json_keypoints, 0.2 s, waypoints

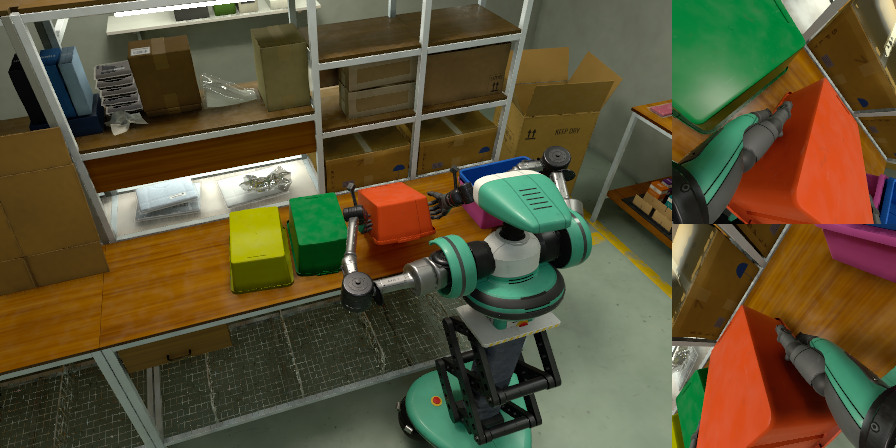R 461 112 188, 36 85 -38, 52 -52 -67, 0, tips 64 96 80, 23 81 105, 4 89 111, -13 79 105, -32 68 91. L 471 284 185, 23 -90 -37, -58 -43 69, 0, tips 64 -95 80, 23 -80 105, 4 -89 111, -13 -78 105, -32 -69 91. Base. Camera -886 834 1401, 73 -21 -65, -30 -95 -3
{"right": {"points": [418.2, 10.2, 233.9, 455.9, 117.6, 194.7, 466.4, 107.1, 181.2], "thumb": [64.2, 95.7, 79.6], "index": [23.0, 80.6, 105.1], "middle": [4.4, 88.8, 111.1], "ring": [-12.7, 79.1, 104.7], "little": [-31.9, 68.3, 91.1]}, "left": {"points": [443.2, 392.2, 229.5, 465.0, 279.9, 192.1, 476.6, 288.5, 178.3], "thumb": [64.1, -95.3, 80.0], "index": [22.8, -80.3, 105.1], "middle": [4.3, -89.3, 111.0], "ring": [-13.1, -78.4, 104.9], "little": [-31.7, -68.6, 90.5]}, "base": [0.0, 0.0, 0.000]}

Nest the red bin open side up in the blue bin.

{"right": {"points": [399.0, 20.2, 287.2, 443.2, 126.8, 252.9, 453.8, 116.3, 239.7], "thumb": [64.3, 95.7, 79.6], "index": [23.0, 80.7, 105.1], "middle": [5.4, 79.8, 112.1], "ring": [-12.5, 76.4, 106.2], "little": [-32.0, 68.4, 91.1]}, "left": {"points": [446.0, 392.6, 277.6, 460.7, 276.7, 248.3, 474.5, 283.4, 235.6], "thumb": [64.1, -95.3, 80.1], "index": [22.8, -79.9, 105.2], "middle": [5.3, -78.2, 111.0], "ring": [-13.2, -78.1, 105.9], "little": [-31.7, -68.7, 90.6]}}
